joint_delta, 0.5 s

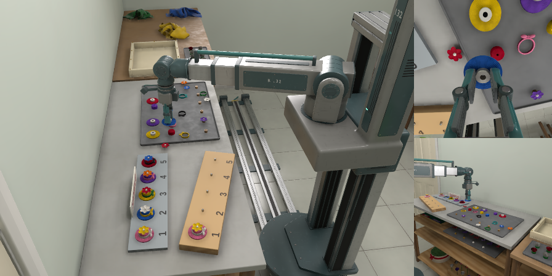R joints 22 87 68 70 0 -87 -5, 602 -226 109, 0 0 -100, -30 -95 0, 22. Torso joints 656. Base. Camera 602 1054 944, -10 -80 -59, -99 13 0

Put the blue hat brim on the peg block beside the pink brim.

R371497469469504502628478
